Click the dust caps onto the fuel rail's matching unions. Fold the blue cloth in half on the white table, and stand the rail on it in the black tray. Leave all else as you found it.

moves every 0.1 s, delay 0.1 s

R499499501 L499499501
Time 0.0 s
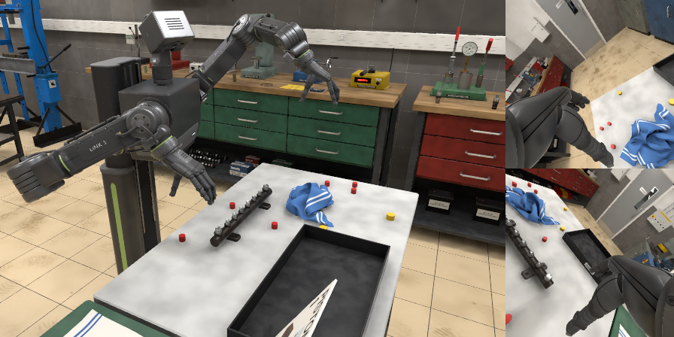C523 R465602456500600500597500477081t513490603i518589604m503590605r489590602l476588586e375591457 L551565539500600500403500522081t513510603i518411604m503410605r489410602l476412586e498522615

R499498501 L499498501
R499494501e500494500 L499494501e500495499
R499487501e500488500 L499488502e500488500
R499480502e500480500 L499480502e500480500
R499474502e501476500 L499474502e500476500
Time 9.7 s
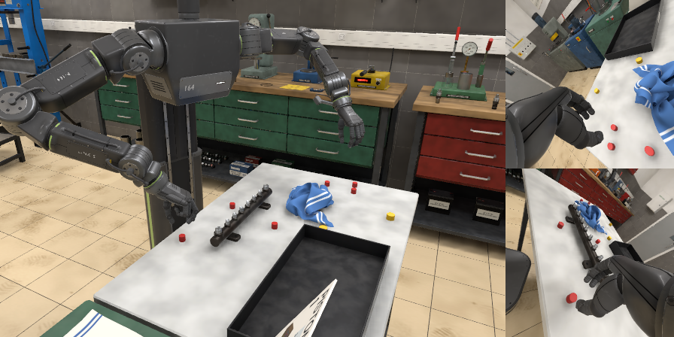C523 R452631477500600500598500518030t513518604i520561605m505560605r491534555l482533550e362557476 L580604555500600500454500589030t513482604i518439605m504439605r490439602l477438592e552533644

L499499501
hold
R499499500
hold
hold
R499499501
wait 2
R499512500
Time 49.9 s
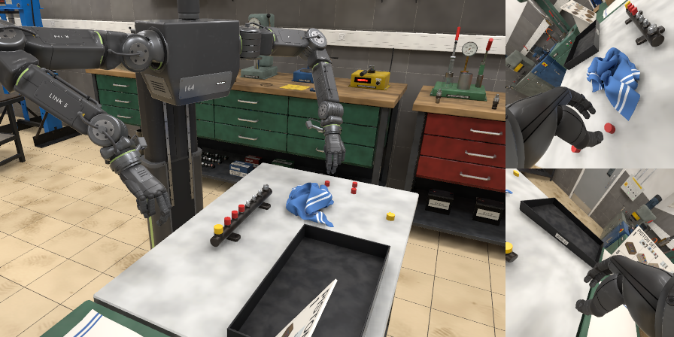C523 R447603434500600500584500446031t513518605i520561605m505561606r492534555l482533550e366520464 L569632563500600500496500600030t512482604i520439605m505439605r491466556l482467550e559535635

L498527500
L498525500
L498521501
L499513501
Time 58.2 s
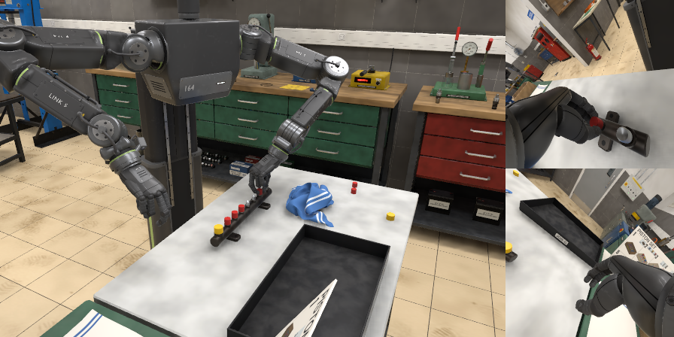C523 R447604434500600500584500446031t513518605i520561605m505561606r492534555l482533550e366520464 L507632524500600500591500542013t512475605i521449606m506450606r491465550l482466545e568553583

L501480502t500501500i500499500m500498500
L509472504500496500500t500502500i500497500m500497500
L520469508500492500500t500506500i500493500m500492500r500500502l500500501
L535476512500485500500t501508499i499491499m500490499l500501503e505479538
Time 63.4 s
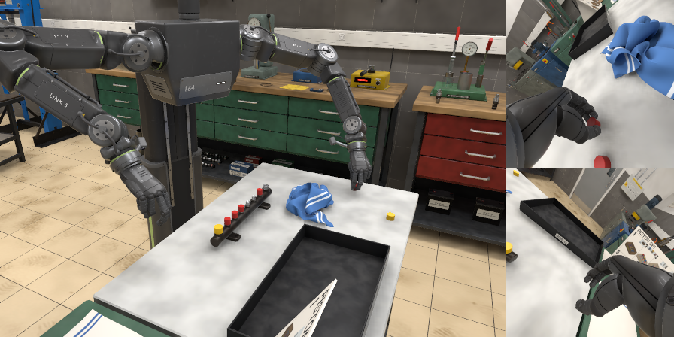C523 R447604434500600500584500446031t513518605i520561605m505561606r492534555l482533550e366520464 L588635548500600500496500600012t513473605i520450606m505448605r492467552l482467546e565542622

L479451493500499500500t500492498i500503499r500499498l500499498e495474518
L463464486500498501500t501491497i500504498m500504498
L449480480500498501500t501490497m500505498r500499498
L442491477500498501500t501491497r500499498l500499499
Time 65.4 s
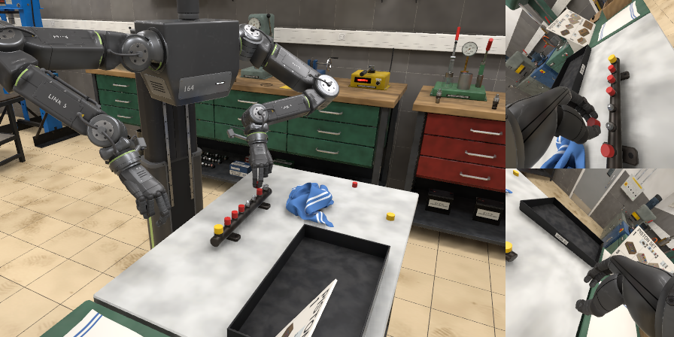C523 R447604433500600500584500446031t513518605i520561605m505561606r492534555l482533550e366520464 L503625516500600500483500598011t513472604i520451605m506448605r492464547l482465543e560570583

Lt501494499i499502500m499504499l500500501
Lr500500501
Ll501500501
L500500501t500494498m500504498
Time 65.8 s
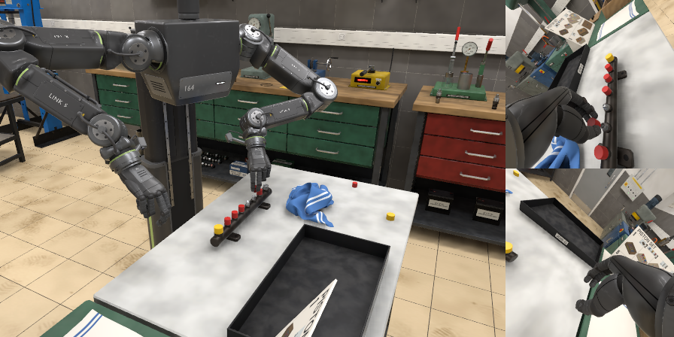C523 R447604434500600500584500446031t513518605i520561605m505561606r492534555l482533550e366520464 L503626516500600500483500599011t513473605i520450605m505448606r492464548l481465544e560571583

L498503500
L497507500
L497509500
L498509500
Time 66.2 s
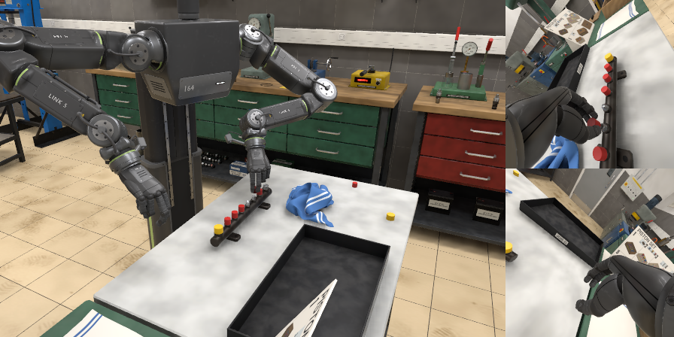C523 R447604434500600500584500446031t513518605i520561605m505561606r492534555l482533550e366520464 L502627515500600500483500599011t513473604i519450605m505449605r492464548l482465544e559572583

L499508501
L500508501
hold
hold
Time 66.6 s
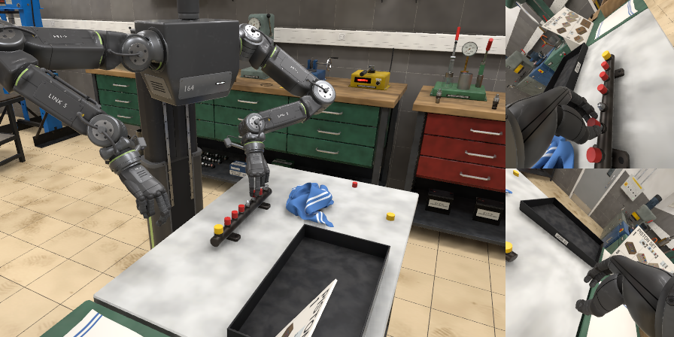C523 R447604434500600500584500446031t513518605i520561605m505561606r492534555l482533550e366520464 L502630515500600500483500599011t513473604i519450605m505449605r492464548l482465544e558573583

hold
hold
Lt499494499i500503499r500500501l500500501
hold
L500500502
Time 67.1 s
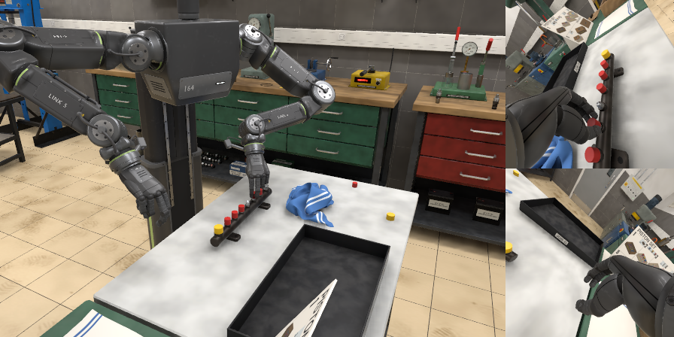C523 R447604434500600500584500446031t513518605i520561605m505561606r492534555l482533550e366520464 L502631515500600500483500599011t513473605i520451605m505449605r492464549l482465544e558573583

hold
hold
L501503502t500489497i499504499m500505498
L501507502t501485495i499506498m500507497r499500499l500500499
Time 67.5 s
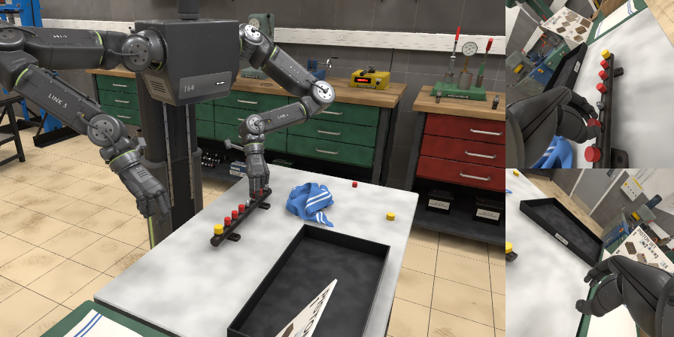C523 R447604434500600500584500446031t513518605i520561605m505561606r492534555l482533550e366520464 L502631515500600500483500599011t512473605i520451605m505449605r492464549l482465545e558573583

L500510501t501484495r499500498
L500510501i499507497m500509496
Lt501483493i498508497m499510496l500500499
Lt501480492
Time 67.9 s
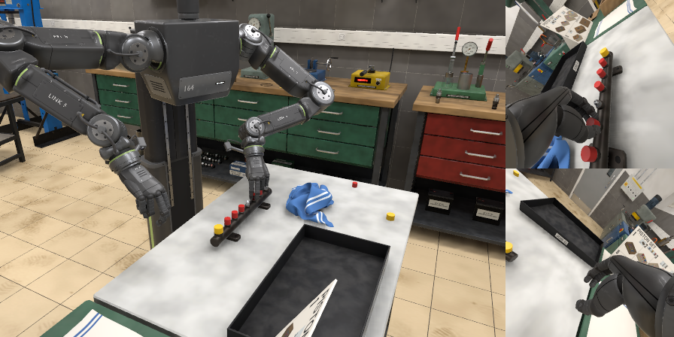C523 R447603434500600500584500446031t513518605i520561605m505561606r492534555l482533550e366520464 L501633515500600499483501599009t513472604i520453604m505449604r491464548l482465544e557574584

L501505502501500500500t501479491i498507497m499511496r500499499
Lt501479492
hold
L502503501t501482493i499506498m500509496
L502501501t500486495i499504499m500508497
L502498501t500489497i500502500m501506499
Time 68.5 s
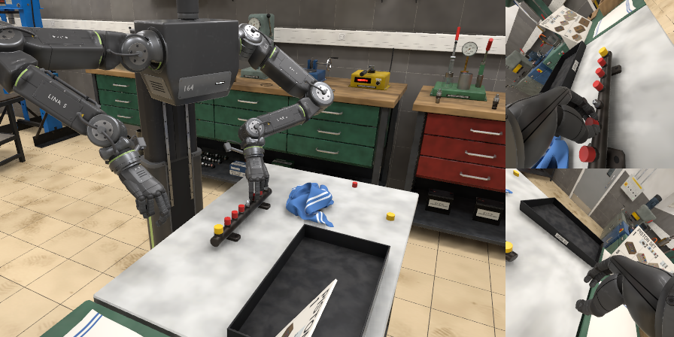C523 R447604434500600500584500446031t513518605i520561605m505561606r492534555l482533550e366520464 L501634515500600500483500599008t513471604i520453604m505449604r491464547l482465543e557574583

L502496501t499491497m501505499
L501495501t499492498i500502500
L501495501t499493498i499502499m500505498
Li499502499m499504498r500501501
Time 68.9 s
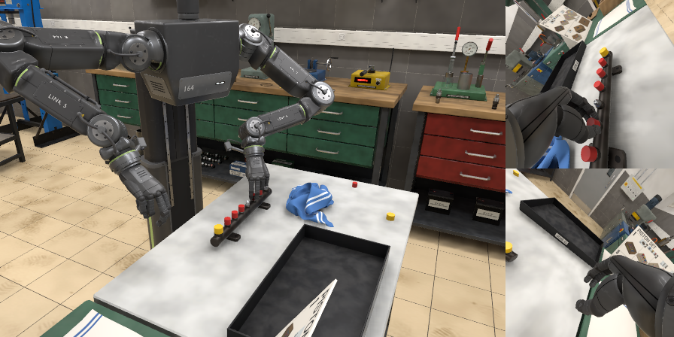C523 R447604434500600500584500446031t513518605i520561605m505561606r492534555l482533550e366520464 L502633515500600500483500599010t513472605i520452605m506448606r491464547l482465543e558574584

Lt499494498l501500501
Lr500501502
Ll501501502
Lt499496499i499502500m500503499l500500501
L501495501t500499500i500501500m500501500r500500499l500500499e502496497
L501492501t500501500i500499500m500499500e503495497
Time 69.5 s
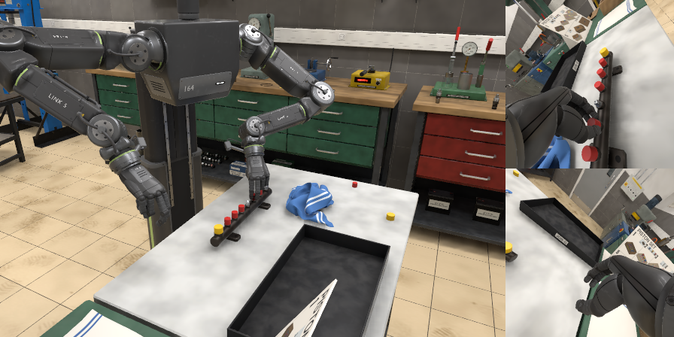C523 R447604434500600500584500446031t513518605i520561605m505561606r492534555l482533550e366520464 L502632516500600500483500599012t513473605i520450606m505448606r491465549l482466544e558574583

L501486501t500501500m500499500e504493497
L502481502t500501499i500498499m500498499e506492499
L512473507t500503500i500496500m500497500r500500501l500500501e512483508
L525469512500501500500t500508500i500490500m500492500l500501503e519472521
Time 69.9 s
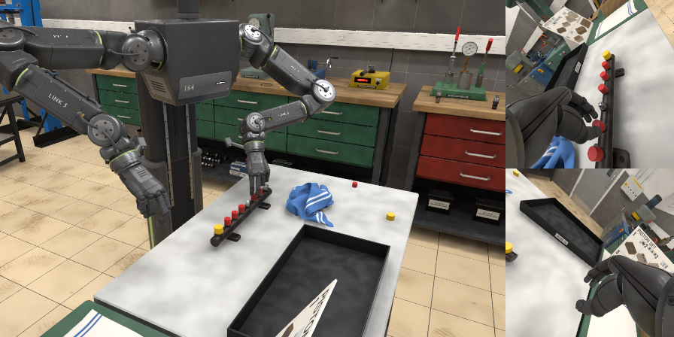C523 R447604434500600500584500446031t513518605i520561605m505561606r492534555l482533550e366520464 L503626516500600500483500599016t513475604i520448605m505446605r491465548l482466543e560570584

L542476518r500501505e522463539
L553488524500502500500l501501505e518460552
L558497531500502500500e512459562
L557500536500503500500r500500502
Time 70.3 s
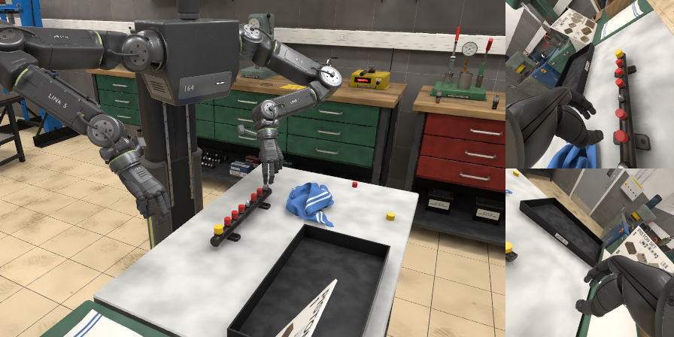C523 R447604434500600500584500446031t513518605i520561605m505561606r492534555l482533550e366520464 L517620522500600500485500599030t513482605i520440605m505439606r492466552l482467548e567557600

L557499537r500500502
L558500535500502500500l500500501
L559500533500502500500
L560500531500503500500r500500501
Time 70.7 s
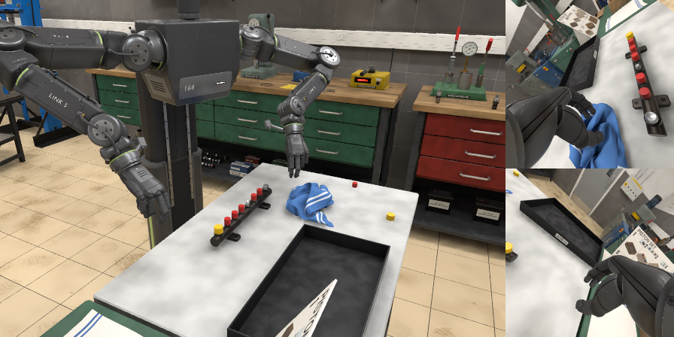C523 R447603434500600500584500446031t513518605i520561605m505561606r492534555l482533550e366520464 L540620535500600500488500599031t513482605i520440605m505439606r492466555l482467550e565544620

L560499531
L560499532500502500500
L559499532500502500500
L559500532500503500500
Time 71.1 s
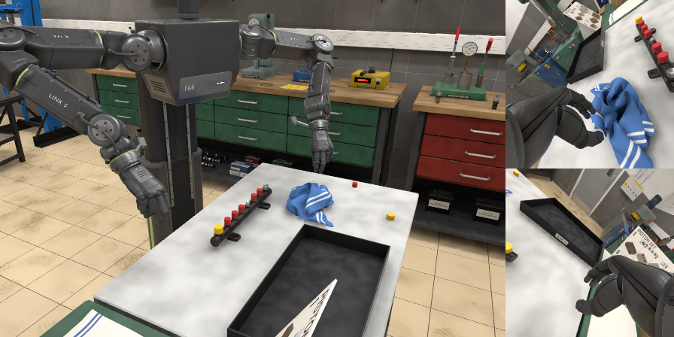C523 R447604434500600500584500446031t513518605i520561605m505561606r492534555l482533550e366520464 L562620545499600500491500600031t513482605i520440605m505439606r492466555l482467550e561536631

L559500531
L559501531500502499500
L557506530500502499500
L552514528500503499500
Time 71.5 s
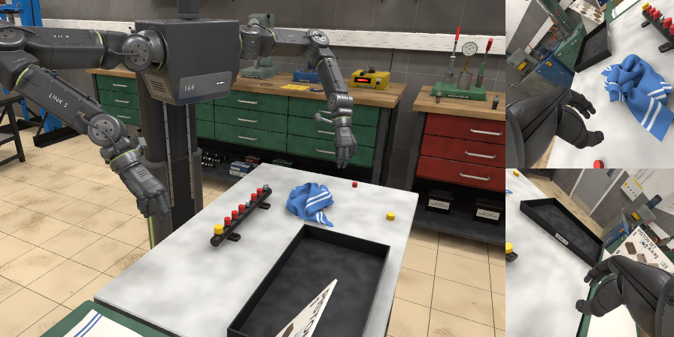C523 R447603434500600500584500446031t513518605i520561605m505561606r492534555l482533550e366520464 L580621554500600500493500600031t513482605i520440605m505439606r492466555l482467550e559534634

L537524520
L520530511
L507523504
L501512502
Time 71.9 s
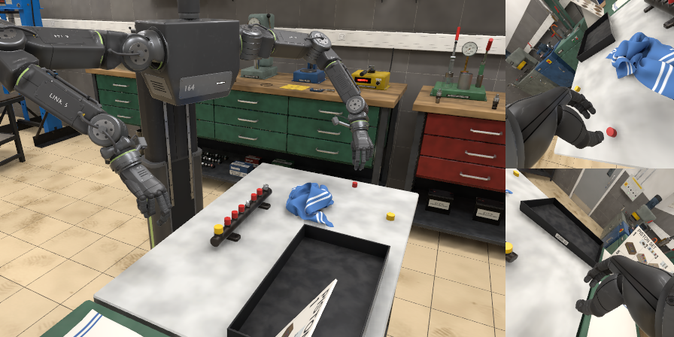C523 R447603434500600500584500446031t513518605i520561605m505561606r492534555l482533550e366520464 L593629561500600500496500600031t513482605i520440605m505439606r492466555l482467550e562538630

hold
hold
hold
hold
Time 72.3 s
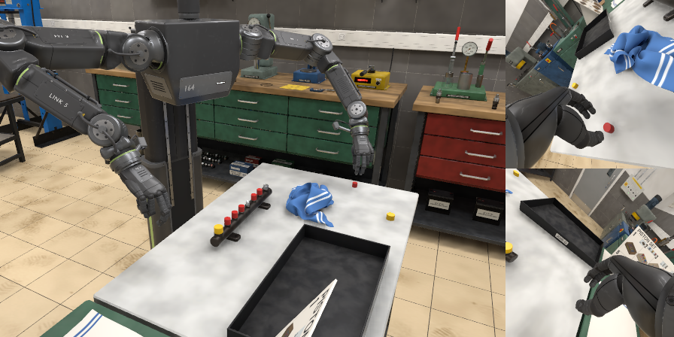C523 R447603434500600500584500446031t513518605i520561605m505561606r492534555l482533550e366520464 L593631561500600500496500600031t513482605i520440605m505439606r492466555l482467550e562538630

hold
L499499499e503498496
L498499499
hold
hold
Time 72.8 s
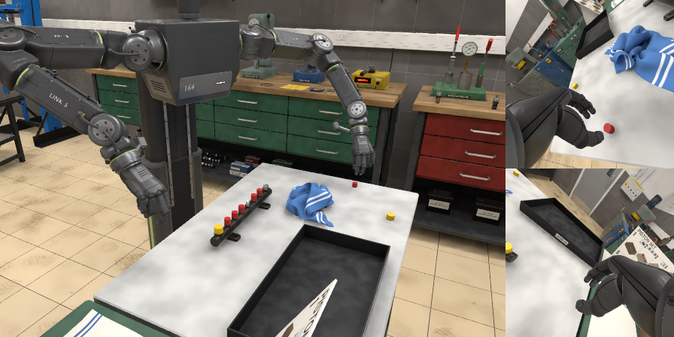C523 R447603434500600500584500446031t513518605i520561605m505561606r492534555l482533550e366520464 L593631560500600500496500600031t513482605i520440605m505439606r492466555l482467550e562538629

hold
L499513501
L499525500
L499534500
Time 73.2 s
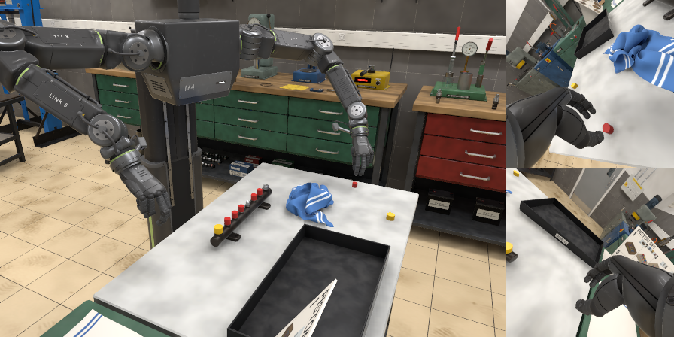C523 R447603434500600500584500446031t513518605i520561605m505561606r492534555l482533550e366520464 L592634560500600500496500600031t513482605i520440605m505439606r492466555l482467550e563540627

L499532500
L499522501
hold
L499502501
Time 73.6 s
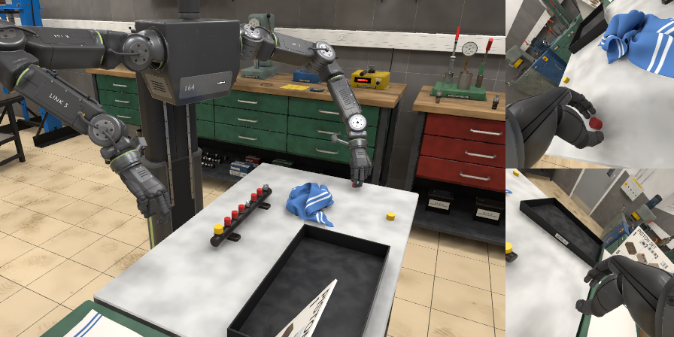C523 R447604434500600500584500446031t513518605i520561605m505561606r492534555l482533550e366520464 L593643560500600500496500600031t513482605i520440605m505439606r492466555l482467550e564545624

hold
hold
Lt500497500i500503500m500504500
Lt500494500i500505500m500506500
Lm500506499
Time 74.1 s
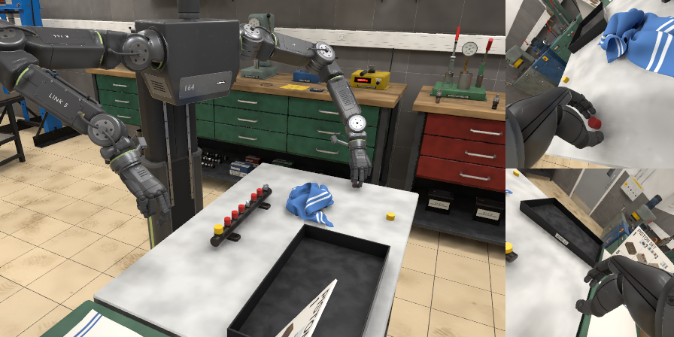C523 R447603434500600500584500446031t513518605i520561605m505561606r492534555l482533550e366520464 L592643560500600500496500600028t513481605i520441605m505441606r492466555l482467550e564545624

Lt499495500i500505500m500506499
Lt499496500i500505500m500506500
Lt500496500i500505500
Lt500495500i500505500m500505500
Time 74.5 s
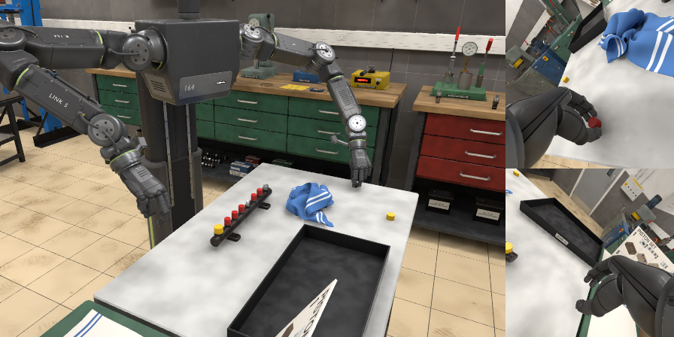C523 R447603434500600500584500446031t513518605i520561605m505561606r492534555l482533550e366520464 L592643560500600500496500600015t512475605i520447605m505448605r492466555l482467550e564545624

Lt500499500i500505500m500506500
Lt500497499i499501499m500502499
Lt501491497i499503498m500503498r500500499l500500499
L500497501t501487496r500500497l500500498
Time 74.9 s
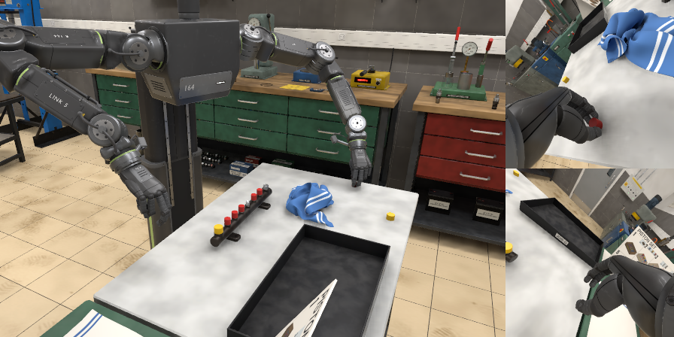C523 R447603434500600500584500446031t513518605i520561605m505561606r492534555l482533550e366520464 L592643560500600500496500600012t513474605i520449605m505451606r492466555l482467550e564545624

L500484501t501489497i499504499m500503498l501500498
L499467500i499505499m500504498l501500498
L497450499t500492498m500505498r500500498l501499498
L492443496r500500498
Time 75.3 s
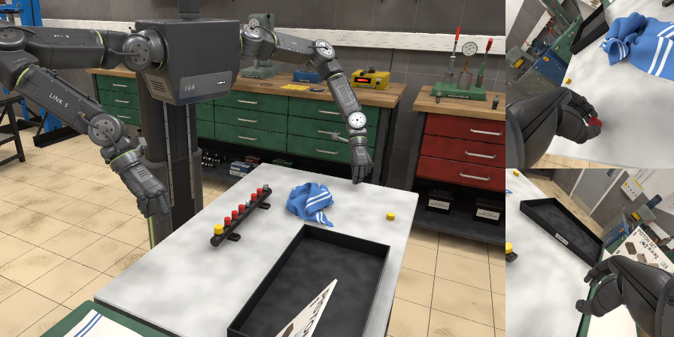C523 R447604434500600500584500446031t513518605i520561605m505561606r492534555l482533550e366520464 L592634560501600500496500600011t513472604i520449605m505450605r492466552l482467547e563539628

L478451488
L462466479r500500498l500500498
L449483471
L443493467499500501500
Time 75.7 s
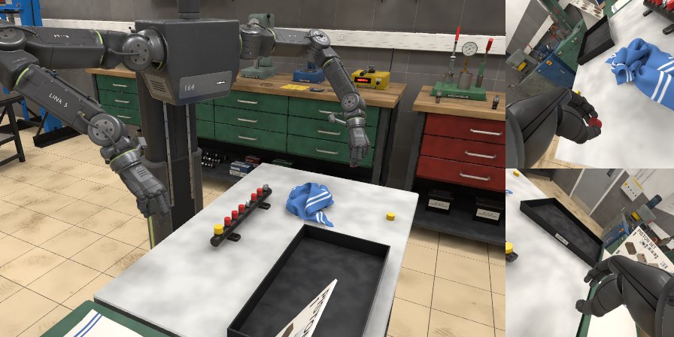C523 R447603434500600500584500446031t513518605i520561605m505561606r492534555l482533550e366520464 L584621556501600501496499600011t513473604i520449605m505450605r492466550l482466546e560534634

L441498465r500499498l500500498
L440499465
L441499466
L441499466e513515473
